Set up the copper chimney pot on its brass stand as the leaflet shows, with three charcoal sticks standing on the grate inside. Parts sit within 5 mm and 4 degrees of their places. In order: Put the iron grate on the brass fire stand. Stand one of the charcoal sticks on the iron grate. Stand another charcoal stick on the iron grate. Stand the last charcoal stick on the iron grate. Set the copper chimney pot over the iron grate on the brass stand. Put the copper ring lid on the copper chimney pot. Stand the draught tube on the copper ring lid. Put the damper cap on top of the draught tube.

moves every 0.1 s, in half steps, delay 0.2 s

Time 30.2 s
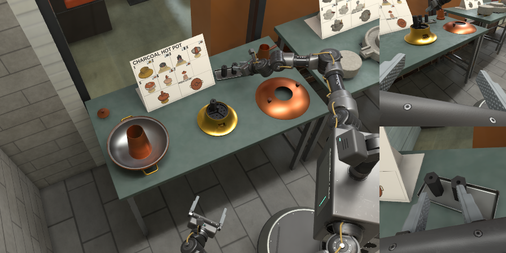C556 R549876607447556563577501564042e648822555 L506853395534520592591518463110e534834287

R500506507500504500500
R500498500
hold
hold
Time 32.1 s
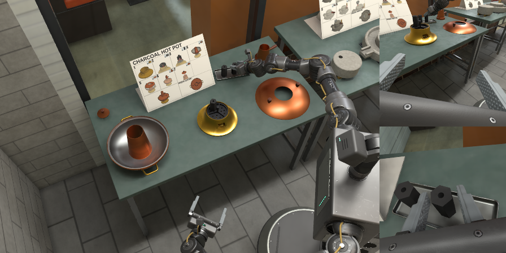C556 R545888617450556565579500561042e640830554 L506853395534520592591518463110e534835287

R500500500500500500460
R500500500500500500460
R500500500500500500460
R500500500500500500470
hold
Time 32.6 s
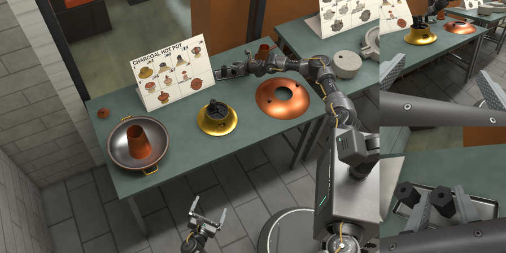C556 R545888617450556566579500561029e640830554 L506853395534520592591518463110e534835287

hold
R500490500
R500474500
R500454500
R502440499
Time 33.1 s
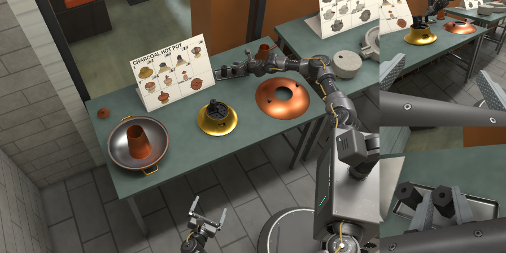C556 R545887617450557565579500561028e640830554 L506853395534520592591518463110e534835287

R502440499
R500448500
R500466500
hold
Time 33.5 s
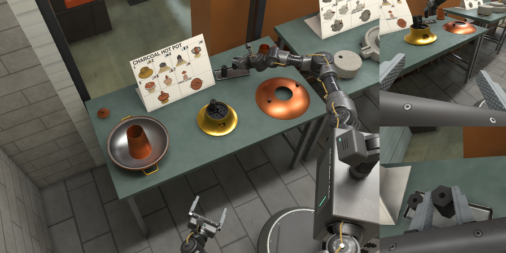C556 R545875617450556565579500561028e642826555 L506853395534520592591518463110e534835287

R500496500
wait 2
R496482483500492500500
R492466462500484500500
R485458429500474500500
